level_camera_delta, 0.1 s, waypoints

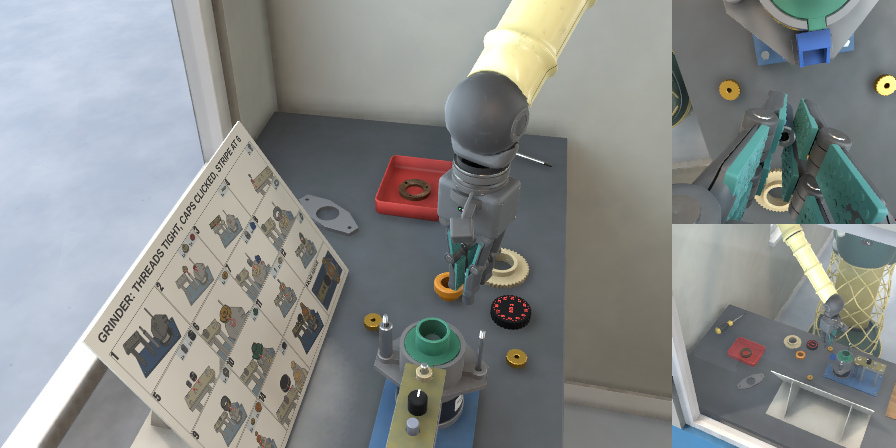R 142 611 649, 0 100 0, -76 0 65, 9. Base. Camera 760, -3 63 78, 100 5 0

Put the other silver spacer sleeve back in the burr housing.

R499435434500506500491 B500500500
